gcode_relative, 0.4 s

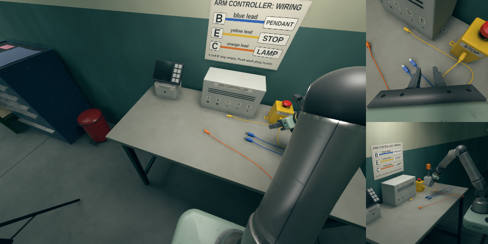R 579 -104 113, 40 33 -85, 64 -77 0, 30. Base. Camera 8 176 630, 64 22 -74, 32 -95 0

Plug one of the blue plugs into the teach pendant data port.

G91 G1 X-25.3 Y39.1 Z-8.7 A0.3 B-0.2 C16.0 S30.0
